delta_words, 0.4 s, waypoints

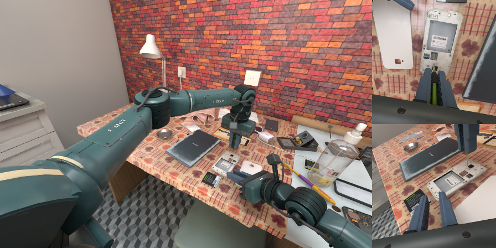R 160 410 361, -48 41 78, 87 10 48, 18. L 190 383 483, 1 100 0, -73 0 68, 11. Base. Head 35 30. Camera 455, 0 51 86, 100 0 0

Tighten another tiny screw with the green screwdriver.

R right 23 up 1 near 13 tipnear 15 cw 8 tipleft 7 L left 11 near 9 ccw 50 close 11 B500500500
